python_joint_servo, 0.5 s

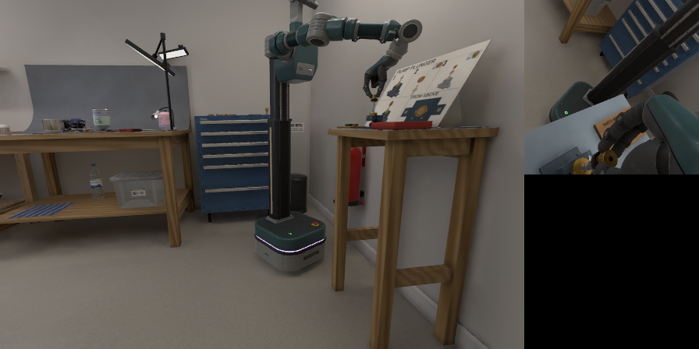R joints 86 9 -104 37 -65 111 25, 587 -92 992, 0 2 -100, -100 -6 0, 11, tips 15 33 124, 23 57 125, 5 61 125, -10 41 57, -21 40 52. Torso joints 780. Base. Camera 1120 -1023 884, -79 57 -20, 59 81 -2
arm.servo_j([1.505, 0.162, -1.820, 0.652, -1.126, 1.942, 0.437])
arm.gripper.move(0.011)
arm.move_thumb(0.015, 0.033, 0.124)
arm.move_index(0.023, 0.057, 0.125)
arm.move_middle(0.005, 0.061, 0.125)
arm.move_ring(-0.010, 0.041, 0.057)
arm.move_little(-0.021, 0.040, 0.052)
torso.move(0.780)
base.move(0.000, 0.000, 0.000)

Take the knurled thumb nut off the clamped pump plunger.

arm.servo_j([1.623, 0.171, -1.992, 1.075, -1.510, 1.848, -0.304])
arm.gripper.move(0.000)
arm.move_thumb(0.016, 0.048, 0.119)
arm.move_index(0.022, 0.052, 0.123)
arm.move_middle(0.006, 0.053, 0.122)
arm.move_ring(-0.011, 0.042, 0.056)
arm.move_little(-0.021, 0.041, 0.051)
